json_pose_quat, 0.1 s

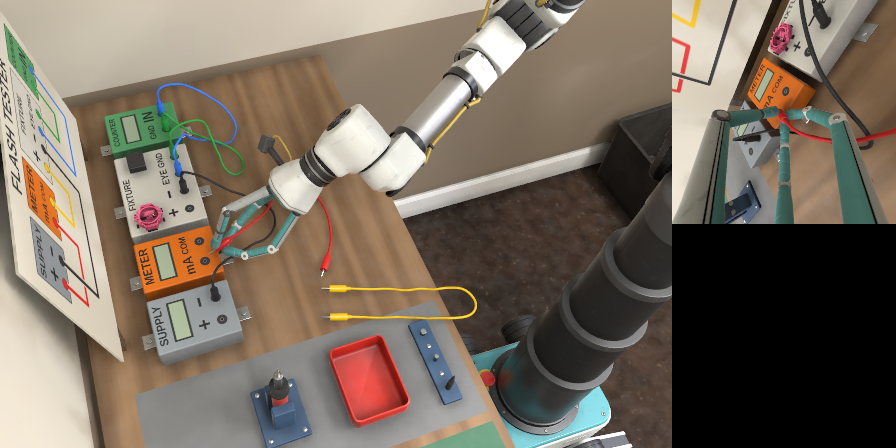R 580 -275 58, 74 3 -67, -67 -2 -75, 7, tips 0 -15 198, 6 5 197, -5 4 197. Base. Camera 619 300 981, -21 -51 -84, -95 31 5
{"arm": {"position": [0.580, -0.275, 0.058], "rotation": [0.295, -0.655, 0.635, -0.282], "gripper": 0.007, "thumb": [0.000, -0.015, 0.198], "index": [0.006, 0.005, 0.197], "middle": [-0.005, 0.004, 0.197]}, "base": [0.000, 0.000, 0.000]}

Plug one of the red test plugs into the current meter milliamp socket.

{"arm": {"position": [0.581, -0.274, 0.073], "rotation": [0.286, -0.638, 0.674, -0.239], "gripper": 0.000, "thumb": [0.000, 0.000, 0.193], "index": [-0.008, -0.005, 0.191], "middle": [0.008, -0.005, 0.191]}}
